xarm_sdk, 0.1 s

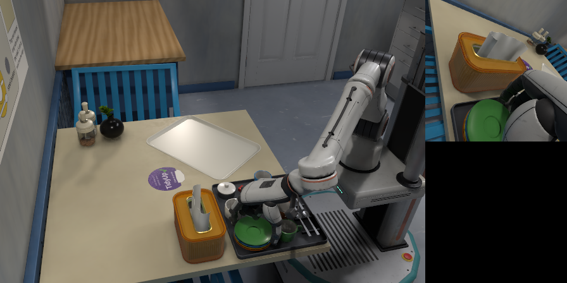R 613 332 792, 1 0 -100, 70 -71 1, 71, tips 22 3 177, 21 129 178, 9 62 101, -14 57 90, -30 56 81. Base. Camera 951 1082 1655, -22 -79 -57, -97 25 3
arm.set_servo_cartesian([612.9, 331.7, 791.8, 179.4, -0.5, 44.8])
arm.set_gripper_position(443)
arm.move_thumb(21.6, 2.9, 176.9)
arm.move_index(21.3, 128.7, 178.1)
arm.move_middle(8.6, 61.8, 101.3)
arm.move_ring(-14.0, 57.1, 89.9)
arm.move_little(-30.0, 56.0, 81.0)
base.move(0.0, 0.0, 0.0)

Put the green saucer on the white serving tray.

arm.set_servo_cartesian([611.4, 329.3, 813.5, 179.5, -0.5, 44.8])
arm.set_gripper_position(345)
arm.move_thumb(22.6, 39.9, 174.9)
arm.move_index(23.3, 92.7, 176.1)
arm.move_middle(8.6, 61.8, 98.2)
arm.move_ring(-14.0, 57.1, 85.9)
arm.move_little(-29.0, 57.0, 77.0)
